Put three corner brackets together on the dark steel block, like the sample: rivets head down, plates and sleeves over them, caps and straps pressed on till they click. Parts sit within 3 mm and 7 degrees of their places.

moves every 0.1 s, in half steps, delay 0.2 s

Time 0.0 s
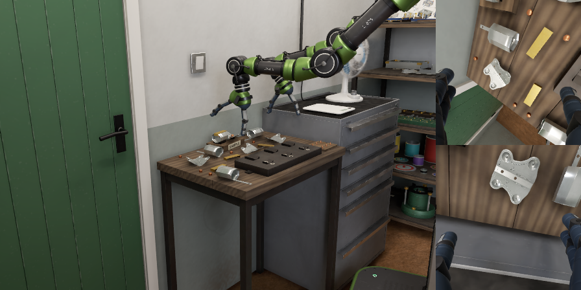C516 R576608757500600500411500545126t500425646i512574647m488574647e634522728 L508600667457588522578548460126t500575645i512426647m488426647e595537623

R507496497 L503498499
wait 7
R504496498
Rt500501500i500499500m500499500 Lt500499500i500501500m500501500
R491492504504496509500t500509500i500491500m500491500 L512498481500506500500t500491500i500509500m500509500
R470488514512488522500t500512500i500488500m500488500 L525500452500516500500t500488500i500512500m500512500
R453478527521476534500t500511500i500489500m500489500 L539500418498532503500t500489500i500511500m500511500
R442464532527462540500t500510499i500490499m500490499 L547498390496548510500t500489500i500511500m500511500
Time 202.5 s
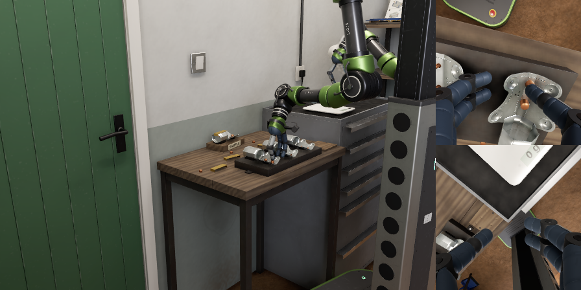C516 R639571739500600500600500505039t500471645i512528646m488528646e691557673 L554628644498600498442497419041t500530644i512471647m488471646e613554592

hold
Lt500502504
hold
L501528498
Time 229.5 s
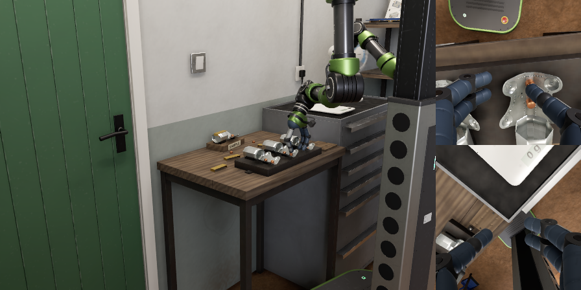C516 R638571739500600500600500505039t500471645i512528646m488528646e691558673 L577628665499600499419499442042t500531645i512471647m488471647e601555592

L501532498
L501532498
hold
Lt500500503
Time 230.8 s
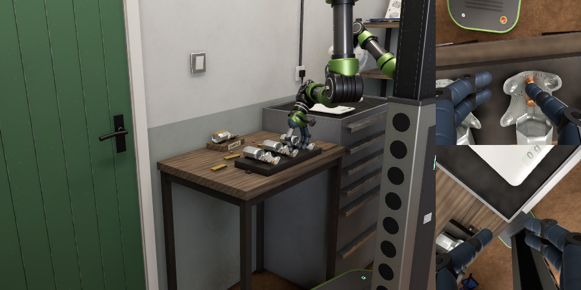C516 R638572739500600500600500505039t500471645i512528646m488528646e690558673 L577626665499600499418499442041t500530648i512471647m488471647e601555591

hold
hold
L500498500
hold
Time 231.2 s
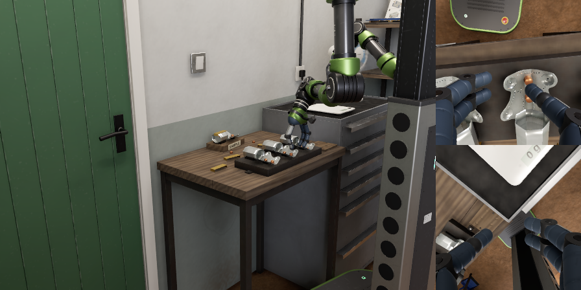C516 R638571739500600500600500505039t500471645i512528646m488528646e691558673 L577624665500600500418500442041t500530646i512471647m488471647e601555591

hold
L492478516512488500500t500491500i500508500m500508500
L482458536522476502500t500488500i500512500m500512500
L461448558531460503500t500496499i500503499m500503499
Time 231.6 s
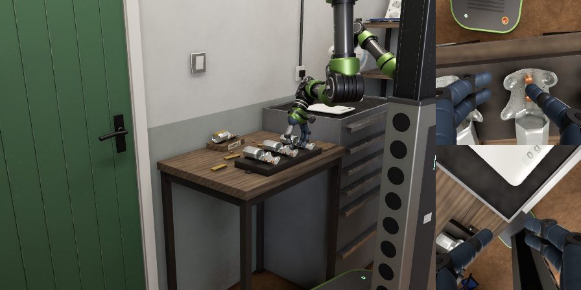C516 R638572739500600500600500505039t500471645i512528646m488528646e691558673 L577624665500600500419500442041t500530646i512471647m488471647e601555591

L442452567537450504500t500484494i500513496m500513496
L428462563538438503500t500498500i500502500m500502500
L421472552536430499500t500485495i500512497m500512497
L418482548534426495500t500503503i500499502m500498502
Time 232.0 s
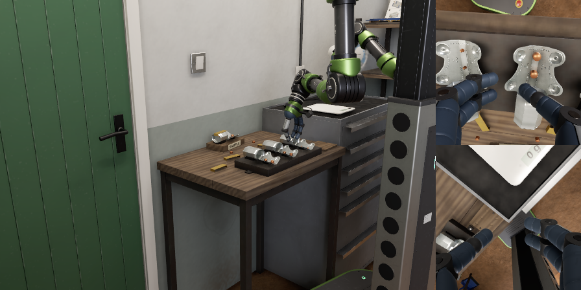C516 R638572739500600500600500505039t500471645i512528646m488528646e691558673 L570616675496598518434511425017t500516643i512482645m488482645e603556595

L416490549532424494500t500495498i500505499m500505499
L416494549530422493500t500507503i500496502m500497502
L418496548528422489500
L423500544525422487500
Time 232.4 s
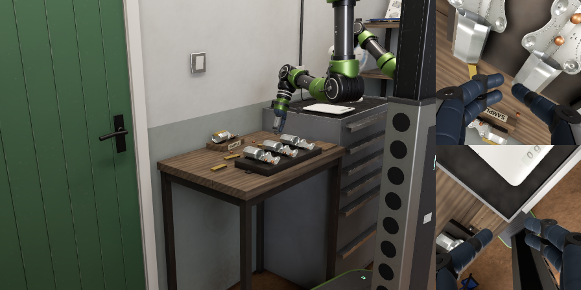C516 R638572739500600500600500505039t500471645i512528646m488528646e691558673 L555613685487593534472530409009t500513643i512486645m488486645e602557605

L428500540524422484500t500502501
L433500536520422482500
L437500534520422479500
L438500532518422478500m500499500
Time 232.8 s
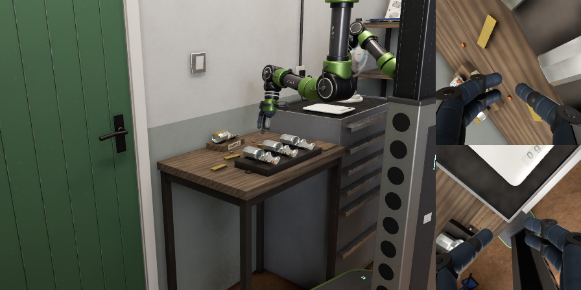C516 R638572739500600500600500505039t500471645i512528646m488528646e691558673 L542613693477589539519544412017t500518645i512483646m488484646e597558615

L439498530517422476500
L438498528516422474500
L439498526514422473500
L440498521511422471500
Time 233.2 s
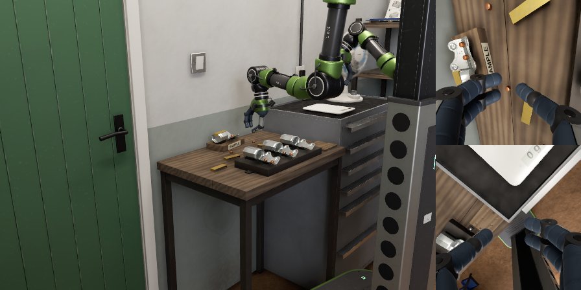C516 R638572739500600500600500505039t500471645i512528646m488528646e691558673 L531613699471588537561547436017t500518645i512483646m488484646e590557623

L440498517506422468500
L438498509501424468500
L437498503498424466500
L440508494492426464500
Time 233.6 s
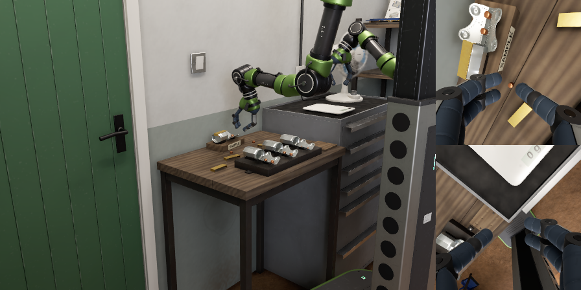C516 R638572739500600500600500505039t500471645i512528646m488528646e691558673 L520613702471592528590536475017t500518645i512483646m488483646e580554631

L448522485486428461500
L475542475481434458500
L501558468479438459500
L514564473482442468500
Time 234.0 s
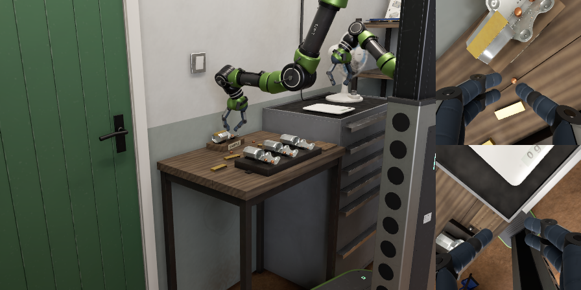C516 R638572739500600500600500505039t500471645i512528646m488528646e691558673 L510615701484598512598514515017t500518645i512483646m488483646e567549637

L513564482489444479500
L507562493495452492500
L504558498499462497500
L501540498500478500500
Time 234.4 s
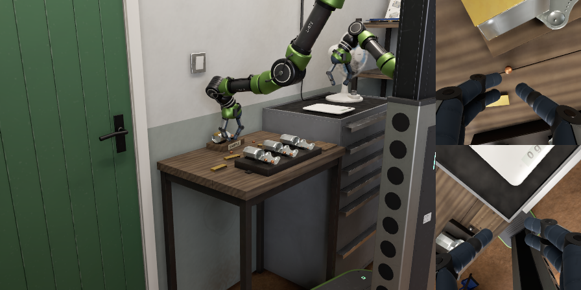C516 R638572739500600500600500505039t500471645i512528646m488528646e691558673 L512627697500600500588500548017t500518645i512483646m488483646e563547639

hold
L500504500
hold
hold
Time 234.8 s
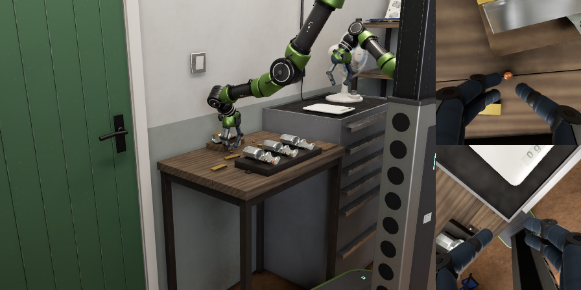C516 R638572739500600500600500505039t500471645i512528646m488528646e691558673 L512633697501600500581499559017t500518645i512483646m488483646e562546639

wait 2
L501510498501498503500
L501520498
L503526499
L502524501
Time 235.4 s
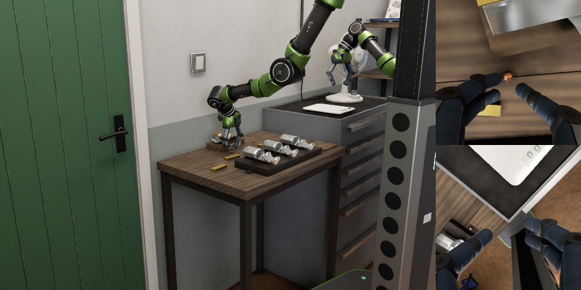C516 R638572739500600500600500505039t500471645i512528646m488528646e691558673 L512634697500600500581500559017t500518645i512483646m488483646e562546639

L503518499
L501512498
hold
hold
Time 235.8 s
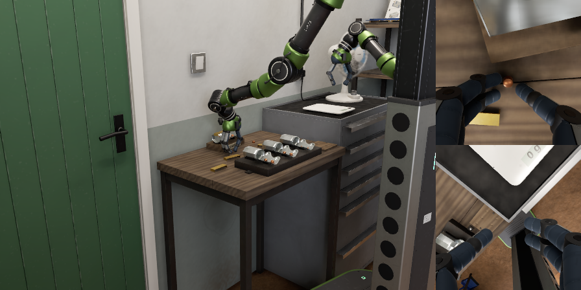C516 R638572739500600500600500505039t500471645i512528646m488528646e691558673 L512638697500600500580500559017t500518645i512483646m488483646e561545640

hold
hold
Lt500496500i500504500m500504500
Lt500495500
Li500505500m500505500
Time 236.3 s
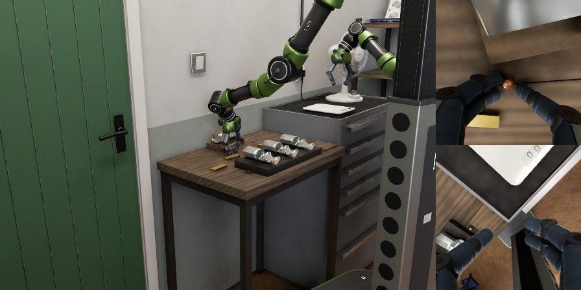C516 R638572739500600500600500505039t500471645i512528646m488528646e691558673 L512639697500600500580500559017t500518645i512483646m488483646e560545640

Lt500499500i500501500m500501500
Lt500497499i500502499m500502499
Lt500497499i500502499m500502499
hold
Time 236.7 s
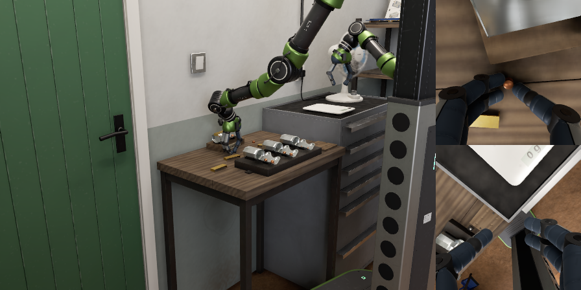C516 R638572739500600500600500505039t500471645i512528646m488528646e691558673 L512639697500600500580500559009t500514645i512487646m488487646e560545640

hold
hold
hold
L501498498
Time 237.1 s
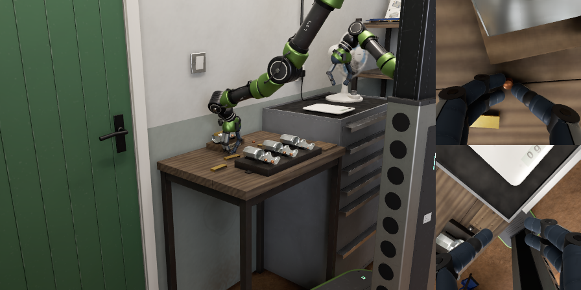C516 R638572739500600500600500505039t500471645i512528646m488528646e691558673 L512639697500600500580500559007t500512645i512488646m488489646e560545640

L501494498
L501486498i500502500
L503476499
L503460499
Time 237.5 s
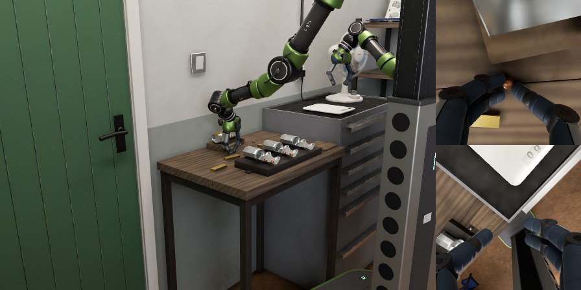C516 R638572739500600500600500505039t500471645i512528646m488528646e691558673 L511638697500600500580500559006t500512645i512488646m488489646e561545640

L506442499
L514420497500496500500i500503499
L529406495
L568416488500494500500
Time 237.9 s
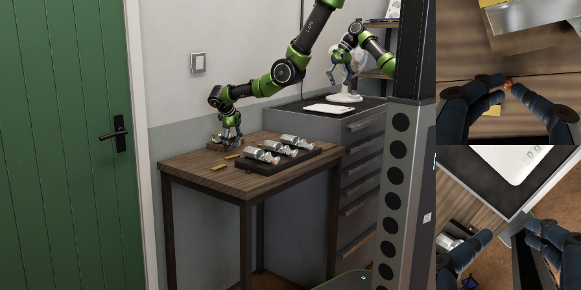C516 R638572739500600500600500505039t500471645i512528646m488528646e691558673 L512629697499600500580500560006t500512645i512488647m488489646e565548637

L608436485500492500500
L639460480500492500500
L652476479500492500500
L657490478501492498500
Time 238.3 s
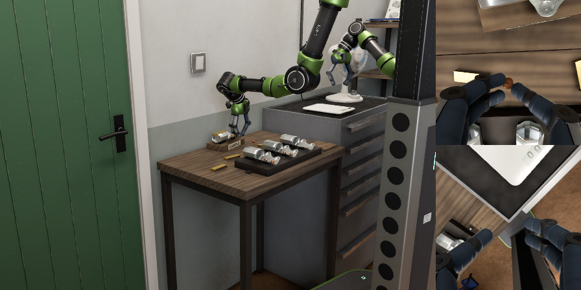C516 R638572739500600500600500505039t500471645i512528646m488528646e691558673 L527617695499600500577501563006t500512645i512488646m488489646e580554628

L656496479501492498500
L655500478501492498500
L653502477501494498500
L649504477501494498500
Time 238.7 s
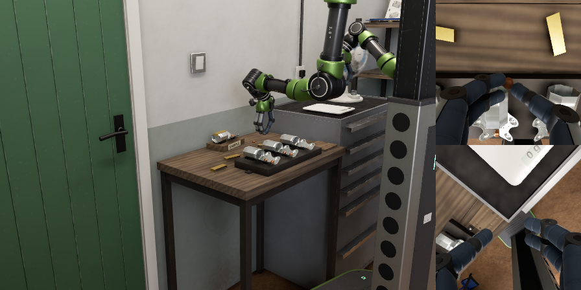C516 R638572739500600500600500505039t500471645i512528646m488528646e691558673 L554616692499600500574501567006t500512645i512488646m488489646e597558614

L643504478501494498500
L628508480501492498500
L608516485
L573532489501496498500
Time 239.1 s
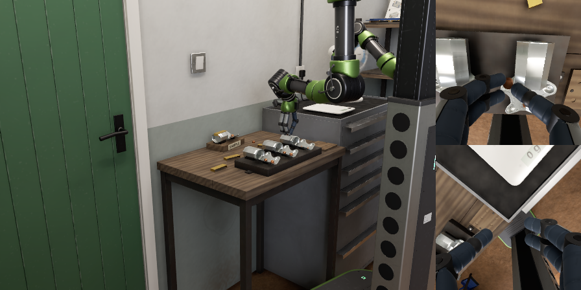C516 R638572739500600500600500505039t500471645i512528646m488528646e691558673 L578617689499600500572501570006t500512645i512488646m488489646e605556599

L539544494
L514536497500498500500
L504520498
hold
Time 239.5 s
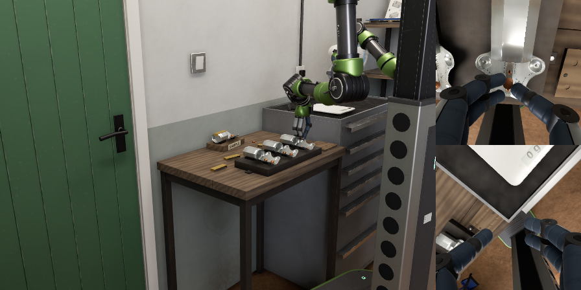C516 R638572739500600500600500505039t500471645i512528646m488528646e691558673 L588623688499600500570500571006t500512645i512488646m488489646e605556595

hold
hold
L501506498499500497500
L502512501
L501516503
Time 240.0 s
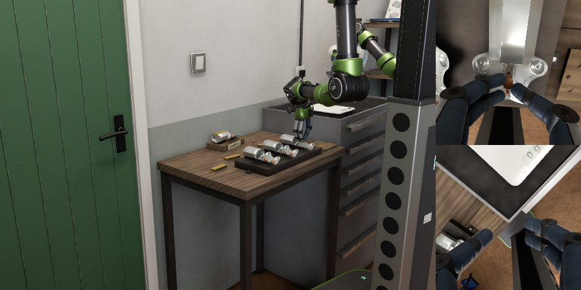C516 R638572739500600500600500505039t500471645i512528646m488528646e691558673 L588624688499600500570500571006t500512645i512488646m488489646e605556595

L501518503
L500516500
L501516498
L502512497
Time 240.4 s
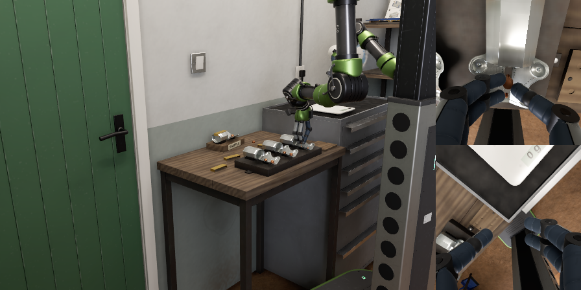C516 R638572739500600500600500505039t500471645i512528646m488528646e691558673 L588627688500600500570500571006t500512645i512488646m488489646e605556596

L502510497
hold
hold
hold
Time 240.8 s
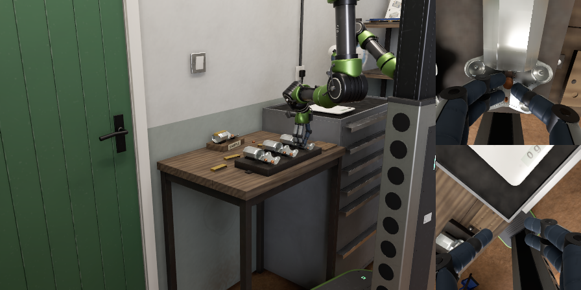C516 R638572739500600500600500505039t500471645i512528646m488528646e691558673 L588629688500600500570500571006t500512645i512488646m488489646e605556596

Lt500499500
L501498498t500499500i500501500
L501494498t500501500i500499500m500499500
L501490498t500502500i500497500m500497500
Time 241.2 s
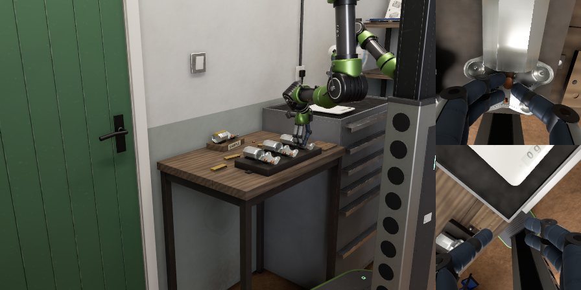C516 R638572739500600500600500505039t500471645i512528646m488528646e691558673 L588629688500600500570500571006t500512645i512488646m488489646e605556596

L501486498t500504500i500496500m500496500
L501484498t500505500i500495500m500495500
L501480498t500512500i500488500m500487501
L501478498t500514500i500486500m500486501
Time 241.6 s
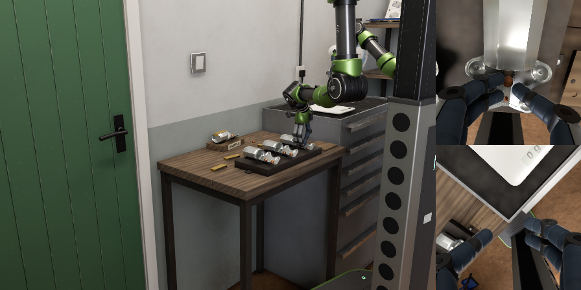C516 R638572739500600500600500505039t500471645i512528646m488528646e691558673 L588628688500600500570500571012t500515645i512485647m488487646e605556596

Lm500488501
Lt500507500
hold
L501498498
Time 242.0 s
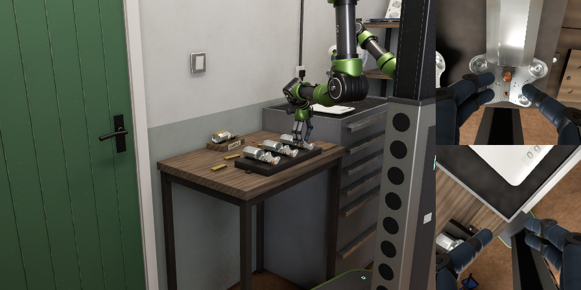C516 R638572739500600500600500505039t500471645i512528646m488528646e691558673 L588625688500600500570500571038t500528645i512472647m488473647e605556595

hold
hold
L491498488500492500500
L480498478500484500500
L476498471500478500500
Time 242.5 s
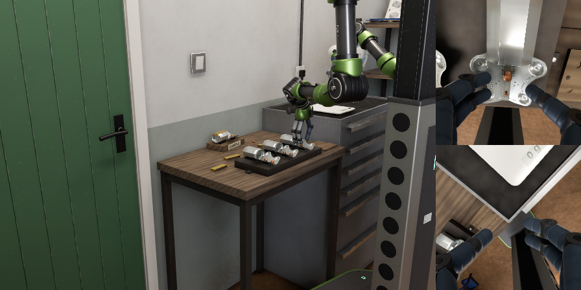C516 R638572739500600500600500505039t500471645i512528646m488528646e691558673 L588624688500600500569500572042t500530645i512471647m488472647e605556595

L474502470500476500500
L483508475500480500500
L489510484502484501500
L496516491501490503500
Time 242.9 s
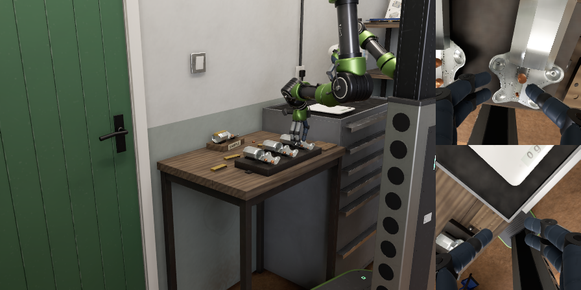C516 R638572739500600500600500505039t500471645i512528646m488528646e691558673 L583625683501600500559499580042t500530645i512471647m488472647e608555592

L499520494
L499524497
L501526498
L499528497t500500501
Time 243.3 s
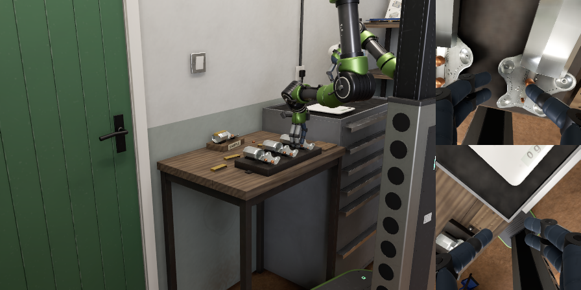C516 R638572739500600500600500505039t500471645i512528646m488528646e691558673 L583628682500600500556500583042t500530645i512471647m488472647e609555591

L500532496
Lt500502502
L497530493
Lt500505503
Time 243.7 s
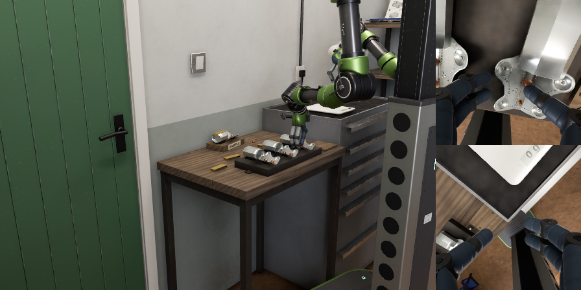C516 R639571739500600500600500505039t500471645i512528646m488528646e691557673 L583628683501600503556497583039t500527643i512471647m488472647e609555591

L497528493492500502500
Lt500506504
Lt500507504
hold
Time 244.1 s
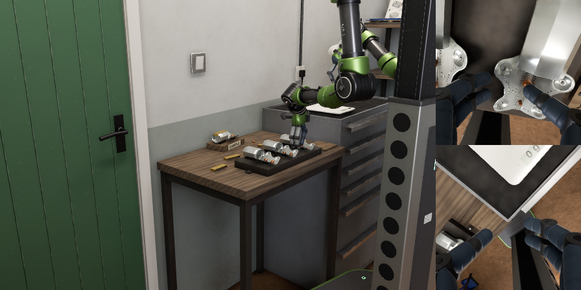C516 R639572739500600500600500505039t500471645i512528646m488528646e691558673 L583629683502600504556496583039t500527643i512471647m488472647e609555591

L498518492t500508504
L498498492t500509504
L499486494t500509504
L499480497t500508503
L502476501
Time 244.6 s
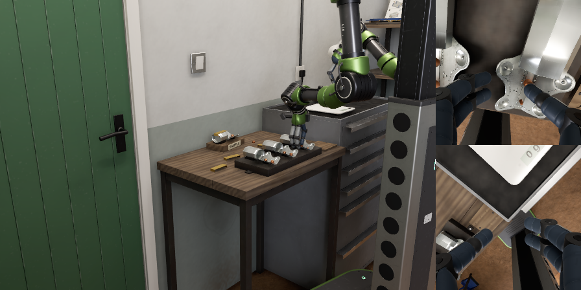C516 R638572739500600500600500505039t500471645i512528646m488528646e691558673 L583628682501600502556497583042t500531646i512471647m488472647e609555591

L503476499t500497498
L502482497t500494497
hold
hold
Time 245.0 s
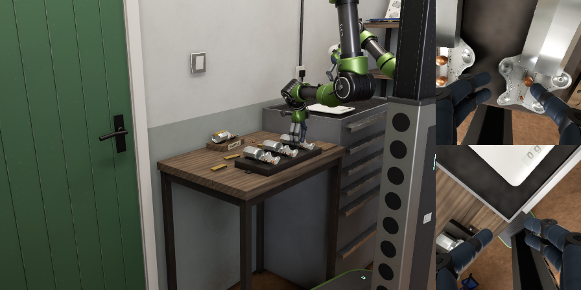C516 R638572739500600500600500505039t500471645i512528646m488528646e690558673 L583624683500600500556500583046t500535648i512471647m488472647e609555590

hold
hold
L494472510500496500500t500491500i500509500m500509500
L485448524500492500500t500488500i500512500m500512500
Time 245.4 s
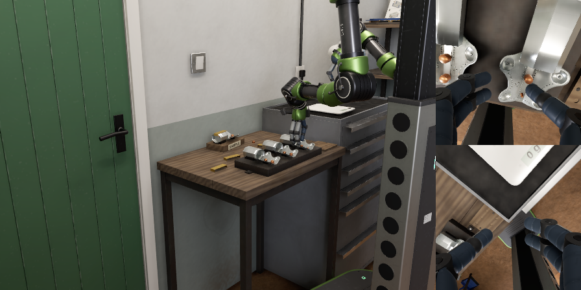C516 R638571739500600500600500505039t500471645i512528646m488528646e691558673 L583624682500600500556500583042t500530646i512471647m488472647e609554590

L464444558500486500500t500494500i500505500m500504500
L445460588500482500500t500489497i500508498m500508498
L425478614500478500500t500496500i500504500m500503500
L415490626500478500500t500490497i500508498m500509498
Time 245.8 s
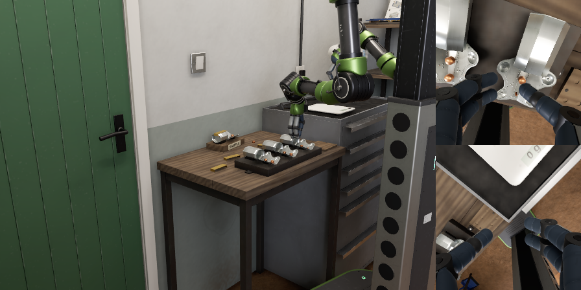C516 R638571739500600500600500505039t500471645i512528646m488528646e691558673 L579616688500600500551500586025t500521646i512479647m488480647e606556598

L408496626500476500500t500480491i500516494m500517494
L406498625502476501500t500498500i500502500m500502500
L404498621502476501500t500507503i500496502m500495502
L405502620502478501500
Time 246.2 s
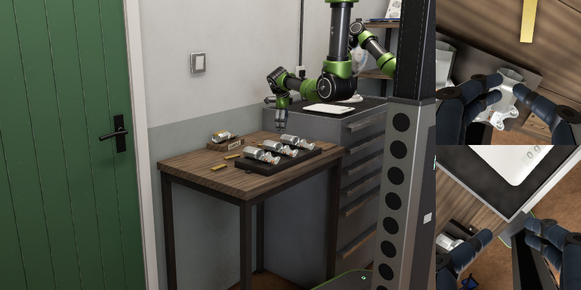C516 R638572739500600500600500505039t500471645i512528646m488528646e691558673 L564615710501600499539500592000t500506640i512491643m488492643e595557620

L405514615502478501500
L413528606502478501500t500503501
L435554578501480503500
L462574547501482503500
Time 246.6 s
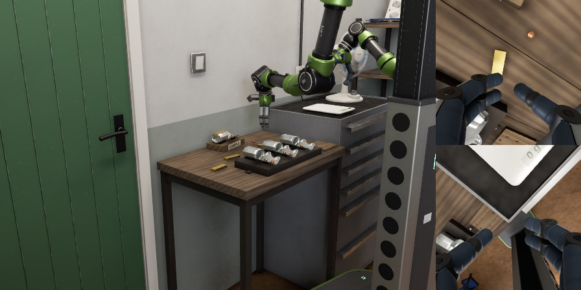C516 R638572739500600500600500505039t500471645i512528646m488528646e691558673 L547616730501600500526500596015t500517645i512484646m488484646e583552641

L484580518502488501500
L496570502502492501500
L502546497
L502522497
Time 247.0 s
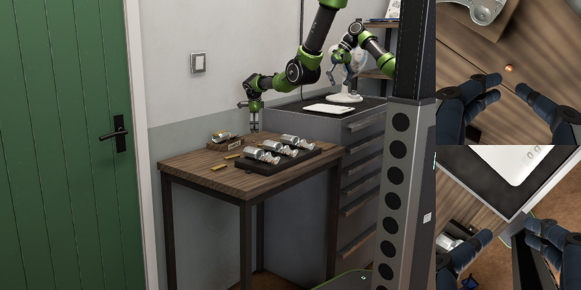C516 R638572739500600500600500505039t500471645i512528646m488528646e691558673 L540628739501600499517500599017t500517645i512484646m488484646e578547650

hold
hold
hold
hold
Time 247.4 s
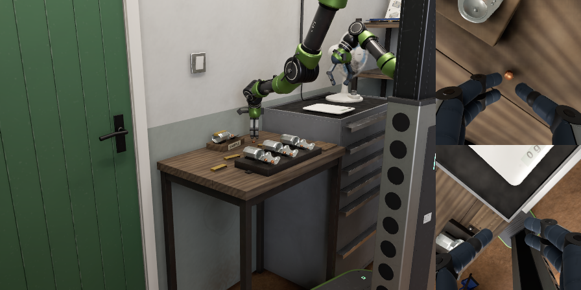C516 R638572739500600500600500505039t500471645i512528646m488528646e691558673 L540633739500600500516500599017t500517645i512484646m488484646e577547651

L501512498
L501522498502498501500
L501528498
L501526498
L500520500
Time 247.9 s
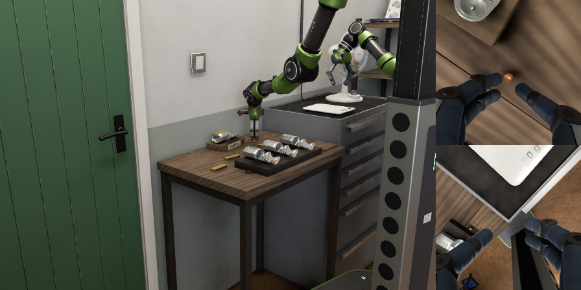C516 R638572739500600500600500505039t500471645i512528646m488528646e691558673 L540635739500600500515500599017t500517645i512484646m488484646e577546652

L501514498
hold
hold
hold
